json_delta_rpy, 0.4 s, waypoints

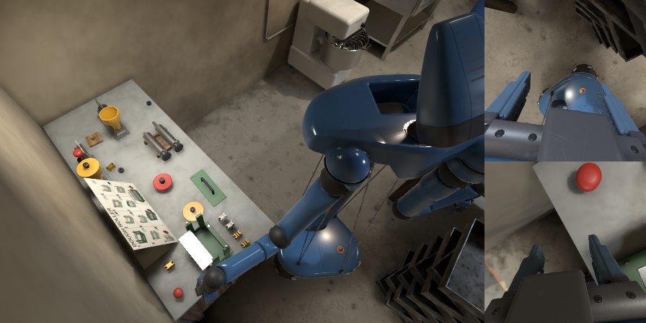R 353 -721 92, 10 -30 -95, -95 -32 0, 64. L 35 524 55, -1 9 -100, 94 -34 -4, 94. Base. Camera 490 -582 1380, -51 5 -86, 8 100 1

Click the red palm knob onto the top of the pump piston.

{"right": {"position": {"x": -17.4, "y": -112.2, "z": -24.7}, "rotation": {"roll": -4.4, "pitch": -1.3, "yaw": -21.5}}, "left": {"position": {"x": -0.3, "y": -0.1, "z": -0.1}}, "base": {"forward": 0.1, "left": 0.2, "turn_left": 0.0}}
